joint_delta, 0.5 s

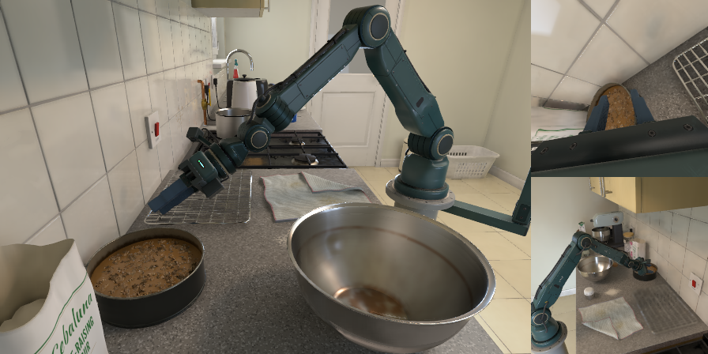R joints 23 40 94 0 -13 40, 638 -265 103, 79 -33 -52, -60 -57 -56, 38. Camera 878 226 376, -67 -63 -39, -69 73 0

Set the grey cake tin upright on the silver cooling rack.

R499591440501474501500
